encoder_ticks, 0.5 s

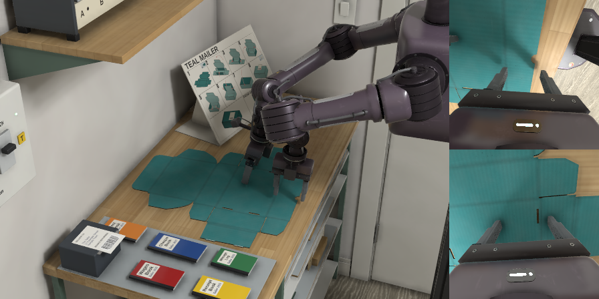R joints 63 23 -90 73 -61 -30 132, 537 -90 16, 23 0 -97, 0 -100 0, 100. L joints 75 15 -110 94 -67 -20 79, 386 18 34, 6 0 -100, -100 -1 -6, 70. Torso joints 850. Base. Camera 46 1624 1199, 27 -81 -53, -95 -31 -1
2764,2309,1019,2879,1355,1710,3554,100,2898,2214,799,3115,1289,1824,2943,70,850,0,0,2048

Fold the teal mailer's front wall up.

2753,2301,1011,2856,1374,1717,3538,100,2901,2212,802,3109,1287,1830,2940,70,848,0,0,2048
